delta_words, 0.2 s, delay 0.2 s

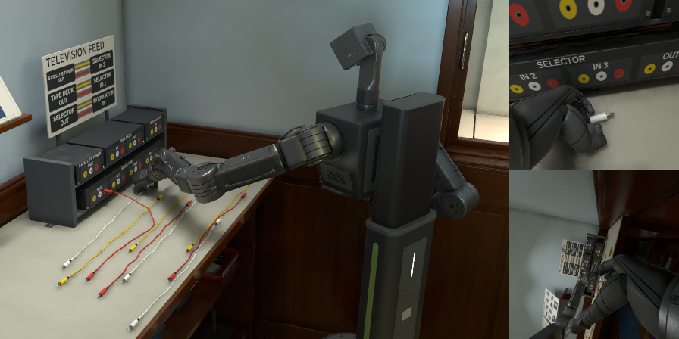R 295 829 2113, -65 -50 -57, -72 18 67, 81, tips 13 -11 103, 18 89 104, 4 90 105, -10 90 102, -23 87 86. L -341 894 2131, 4 84 54, 100 0 -8, 10, tips 15 -23 90, 15 -56 91, 5 -36 62, -8 -33 55, -18 -33 50. Base. Camera 892, 1 36 93, 100 -3 0

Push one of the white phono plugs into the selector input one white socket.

R left 1t500500500i500500500m499500500r500500500l500501500 L down 2 tipaway 0 close 6t500496500i501507500m500500500r500500501l500500500 B500500500
